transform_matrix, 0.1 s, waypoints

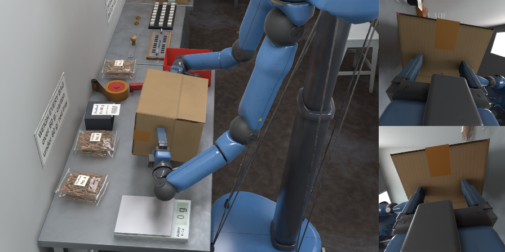R 444 -145 990, 20 98 4, 18 0 -98, 94. L 448 171 989, 20 -98 3, -17 0 98, 94. Base. Camera 290 1410 2112, 3 -77 -64, -100 -6 2
right matrix: 0.963 0.183 0.200 0.444 -0.203 -0.002 0.979 -0.145 0.180 -0.983 0.035 0.990; gripper: 0.094
left matrix: 0.964 -0.175 0.199 0.448 0.202 -0.001 -0.979 0.171 0.171 0.985 0.034 0.989; gripper: 0.094
base: 0.000 0.000 0.000

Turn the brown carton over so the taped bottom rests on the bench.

right matrix: 0.922 -0.319 0.219 0.430 -0.232 -0.004 0.973 -0.130 -0.310 -0.948 -0.078 0.976
left matrix: 0.917 0.329 0.225 0.433 0.239 0.000 -0.971 0.178 -0.320 0.944 -0.079 0.975
